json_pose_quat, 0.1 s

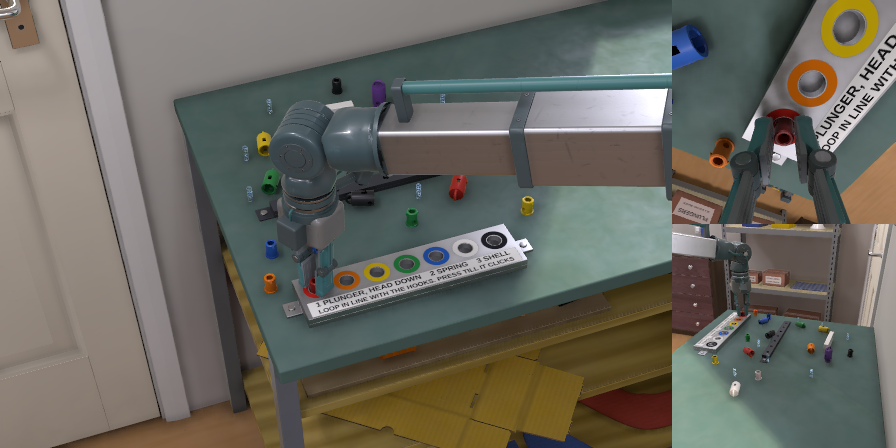R 700 -294 34, 1 0 -100, -68 73 -1, 16. Base. Camera 742 738 1059, -5 -74 -67, -99 11 -5
{"arm": {"position": [0.700, -0.294, 0.034], "rotation": [0.002, -0.368, 0.930, -0.003], "gripper": 0.016}, "base": [0.000, 0.000, 0.000]}

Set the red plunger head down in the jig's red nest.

{"arm": {"gripper": 0.027}}
